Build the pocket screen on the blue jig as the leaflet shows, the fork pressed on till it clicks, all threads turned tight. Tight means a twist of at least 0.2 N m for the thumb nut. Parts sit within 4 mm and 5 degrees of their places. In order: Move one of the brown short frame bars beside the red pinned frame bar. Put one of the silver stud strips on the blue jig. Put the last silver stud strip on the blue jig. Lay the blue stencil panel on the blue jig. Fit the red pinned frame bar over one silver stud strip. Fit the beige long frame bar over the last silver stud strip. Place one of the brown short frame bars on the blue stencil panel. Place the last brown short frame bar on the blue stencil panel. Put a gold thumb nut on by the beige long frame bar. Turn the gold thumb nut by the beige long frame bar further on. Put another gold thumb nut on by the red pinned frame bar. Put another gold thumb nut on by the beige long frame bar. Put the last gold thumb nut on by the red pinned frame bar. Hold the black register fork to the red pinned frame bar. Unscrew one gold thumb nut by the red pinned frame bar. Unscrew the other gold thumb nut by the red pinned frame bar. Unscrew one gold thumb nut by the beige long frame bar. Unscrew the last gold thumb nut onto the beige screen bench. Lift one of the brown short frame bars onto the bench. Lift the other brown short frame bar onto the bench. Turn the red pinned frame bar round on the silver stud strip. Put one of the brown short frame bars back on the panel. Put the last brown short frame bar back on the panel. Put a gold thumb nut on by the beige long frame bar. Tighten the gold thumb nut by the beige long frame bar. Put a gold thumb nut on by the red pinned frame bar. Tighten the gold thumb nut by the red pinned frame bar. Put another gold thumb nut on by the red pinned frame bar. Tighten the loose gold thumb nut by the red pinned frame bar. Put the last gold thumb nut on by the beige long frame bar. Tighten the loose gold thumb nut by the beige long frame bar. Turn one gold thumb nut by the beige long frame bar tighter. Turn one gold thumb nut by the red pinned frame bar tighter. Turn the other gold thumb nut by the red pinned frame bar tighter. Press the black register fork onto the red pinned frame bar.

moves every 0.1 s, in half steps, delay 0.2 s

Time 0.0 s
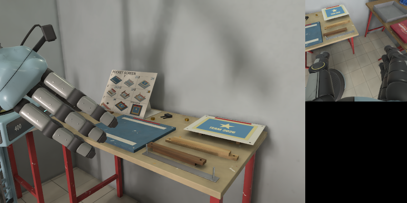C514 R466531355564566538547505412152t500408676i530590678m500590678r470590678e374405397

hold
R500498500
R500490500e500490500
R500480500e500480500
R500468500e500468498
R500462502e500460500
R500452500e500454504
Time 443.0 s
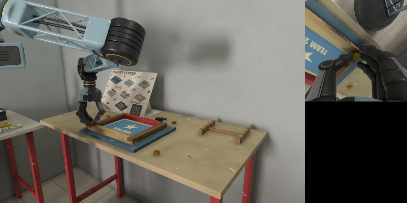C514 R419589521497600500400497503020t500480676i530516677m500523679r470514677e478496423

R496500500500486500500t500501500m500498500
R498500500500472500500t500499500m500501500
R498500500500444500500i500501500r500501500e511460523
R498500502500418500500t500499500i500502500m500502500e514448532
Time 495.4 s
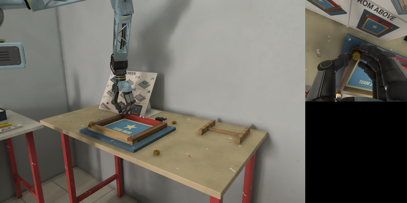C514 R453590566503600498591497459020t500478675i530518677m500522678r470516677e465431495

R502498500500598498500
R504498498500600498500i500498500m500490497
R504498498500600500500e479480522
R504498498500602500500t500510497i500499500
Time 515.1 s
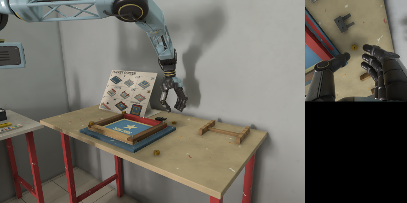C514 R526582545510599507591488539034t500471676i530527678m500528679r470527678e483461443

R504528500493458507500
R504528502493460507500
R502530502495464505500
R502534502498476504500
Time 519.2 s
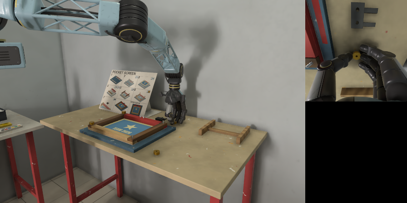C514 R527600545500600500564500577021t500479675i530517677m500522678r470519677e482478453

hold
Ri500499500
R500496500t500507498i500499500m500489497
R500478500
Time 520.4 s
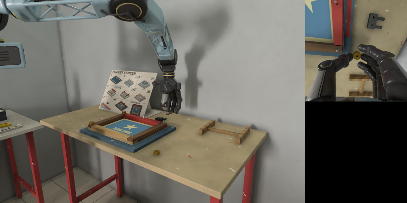C514 R517581530504600505553494585020t500480675i530514676m500523679r470516676e482459429

R471504458502492500500
R486502482
hold
R500500500500500502500
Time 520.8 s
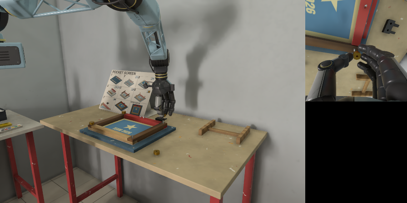C514 R511582521505600508546491588020t500480675i530514676m500523679r470515676e480456419

hold
R500500500
R500502500
R500506500
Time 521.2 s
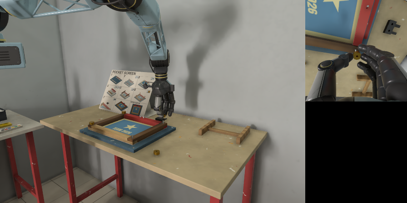C514 R511582521504600508547491588020t500480675i530513676m500523679r470515676e480456418

R500512500e500514496
R500512500
R500512500
R498510500
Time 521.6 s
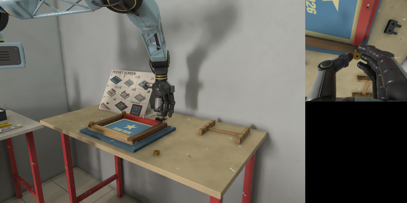C514 R511583521504600508546491588020t500480675i530513676m500523679r470515676e480457418

R498512500
R500508500m500487496
R500506500
R500504500
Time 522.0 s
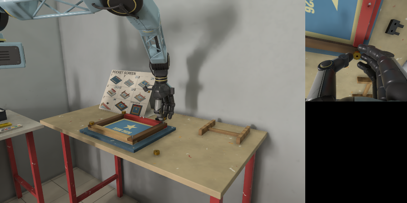C514 R511586521504600508547491588020t500480675i530513676m500523679r470515676e481459418

R500506500
R500504500
R500504500
R500506500
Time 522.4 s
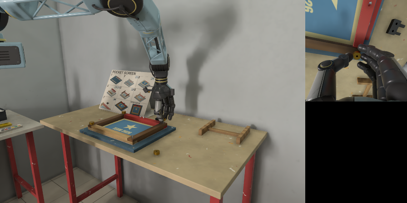C514 R511587521504600508547491588020t500480675i530513676m500523679r470515676e481460419

R500508500
R500510500
R500508500
R500508500
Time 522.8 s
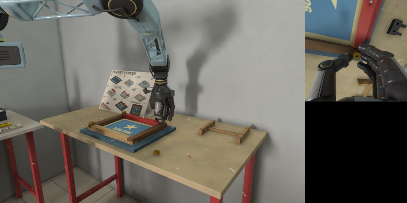C514 R511588521504600508546491588020t500480675i530513676m500523679r470515676e481461419

R500506500
R500500500
hold
hold
hold
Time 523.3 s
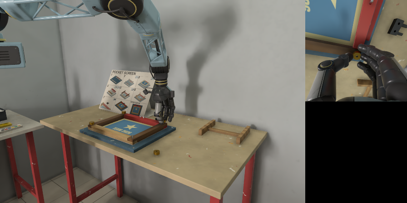C514 R511589521504600508546491588020t500480675i530513676m500523679r470515676e481461419

R500500500
hold
R500500500500502500500t500507498m500486495r500499500
R498500500496518502500
R498500502489538505500
R498500502491560505500
R498500502496574504500
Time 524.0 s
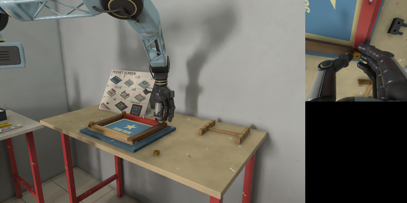C514 R511589521504600507550492586020t500480675i530513676m500523679r470514676e481461420

R498500500500582500500
R500500500500584500500e501498508
R500500502500584500500
R500500502500584500500
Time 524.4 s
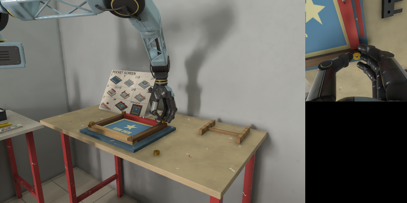C514 R510589521503600502585497553020t500479675i530513676m500522678r470514676e482459425

R500500502500584500500
R500500502500586500500e501500508
R502500502500588500500
R502500502500590500500
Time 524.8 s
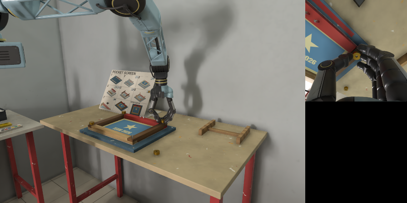C514 R510589521503600500600497497019t500479675i530513676m500522678r470514676e482458427

R502500502498590498500t500509497i500499500
R500500502498590498500e500482518
R502500500500588500500e498448548
R502498500500590500500e494424566
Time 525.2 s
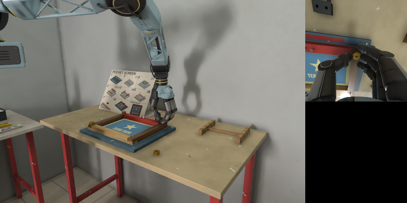C514 R510589521502600498579497438019t500479675i530513676m500521678r470514676e482458429

R504498500500592498500
R504498500500594498500e495466530
R504498498500594500500
R504498498500592500500
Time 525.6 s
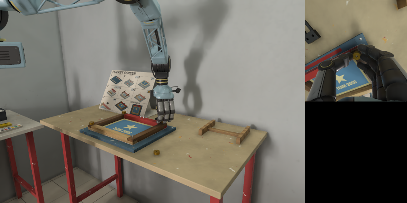C514 R510589522501600497527497404019t500479675i530513676m500521678r470514676e481447439

R502500498500592500500
R502498496500594500500
R502498496498594500500
R502498496498594500500
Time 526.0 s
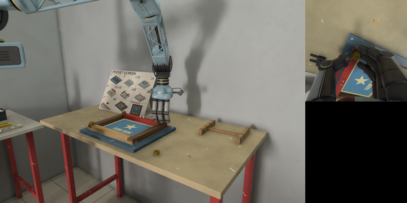C514 R511589522499600498462498407019t500479676i530513676m500521678r470514676e481443442

R502498496500594500500
R502498496500596500500
R502498496500598500500
R500498496498598500500
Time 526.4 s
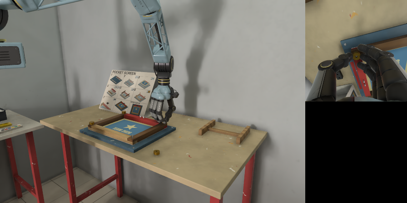C514 R511589522497600499413497450019t500479676i530512676m500521678r470514676e480440446

R500498496498596500500
R500498496500596498500
R498498496500598498500
R498498496500598500500t500507498
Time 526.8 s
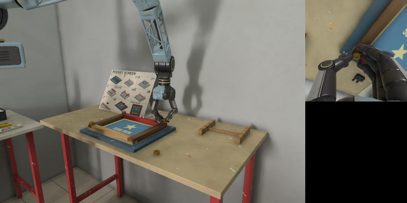C514 R511589521497600501401497517019t500480675i530512676m500522678r470514676e478435451

R498498498500600500500e484470547
R498498498500602500500
R498498498500604500500t500505498m500488496
R498498498500600500500i500501500
